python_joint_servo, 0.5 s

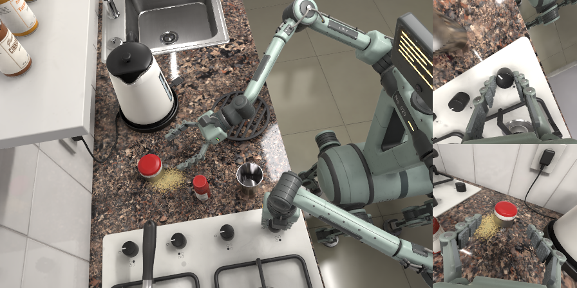R joints 119 18 -121 82 -131 37 84, 818 -5 71, 90 22 -38, 24 -97 0, 99. L joints 128 43 -114 86 -64 96 -70, 569 248 38, 0 0 -100, -95 31 0, 38. Torso joints 232. Camera 700 476 940, -1 -49 -87, -99 15 -7
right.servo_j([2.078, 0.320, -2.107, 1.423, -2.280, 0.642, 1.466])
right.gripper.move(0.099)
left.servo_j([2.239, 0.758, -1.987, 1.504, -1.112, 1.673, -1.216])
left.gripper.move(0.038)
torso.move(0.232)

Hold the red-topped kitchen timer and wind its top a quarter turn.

right.servo_j([1.949, 0.206, -2.120, 1.164, -2.253, 0.537, 1.395])
right.gripper.move(0.086)
left.servo_j([2.240, 0.759, -1.987, 1.506, -1.113, 1.673, -1.215])
left.gripper.move(0.063)
